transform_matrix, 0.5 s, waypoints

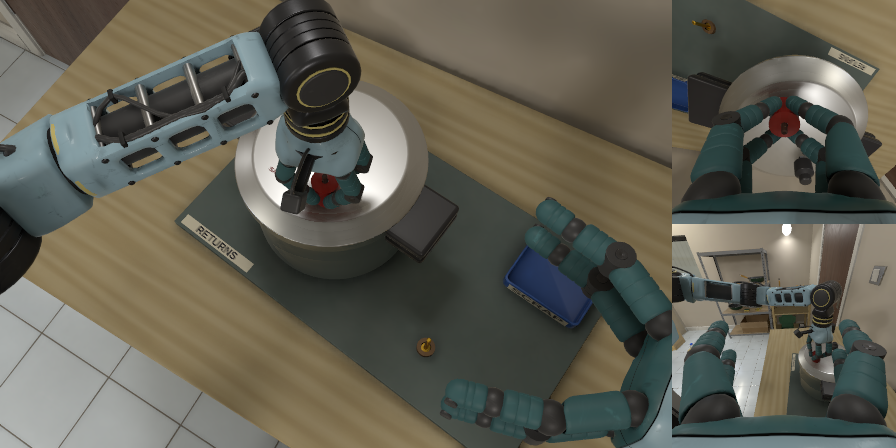R 476 -90 436, -1 100 -7, 100 1 -4, 112, tips 19 -66 131, 19 66 131, -19 66 131, -19 -66 131. L 589 132 208, 0 0 -100, -25 97 0, 3, tips 20 9 129, 19 -10 130, -19 -8 130, -19 9 130. Base. Camera 344 -61 807, 32 24 -92, 52 -86 -5
right matrix: 0.043 0.999 -0.009 0.476 0.071 0.006 0.997 -0.090 0.997 -0.044 -0.070 0.436; gripper: 0.112; thumb: 0.019 -0.066 0.131; index: 0.019 0.066 0.131; middle: -0.019 0.066 0.131; ring: -0.019 -0.066 0.131
left matrix: -0.969 -0.247 0.000 0.589 -0.247 0.969 0.002 0.132 -0.001 0.002 -1.000 0.208; gripper: 0.003; thumb: 0.020 0.009 0.129; index: 0.019 -0.010 0.130; middle: -0.019 -0.008 0.130; ring: -0.019 0.009 0.130
base: 0.000 0.000 0.000

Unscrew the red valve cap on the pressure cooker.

right matrix: 0.042 0.999 -0.009 0.475 0.071 0.006 0.997 -0.089 0.997 -0.042 -0.070 0.436
left matrix: -0.066 -0.998 0.002 0.589 -0.998 0.066 -0.002 0.132 0.002 -0.002 -1.000 0.210; gripper: 0.000; thumb: 0.019 0.001 0.126; index: 0.019 0.005 0.122; middle: -0.019 0.006 0.123; ring: -0.019 -0.006 0.123
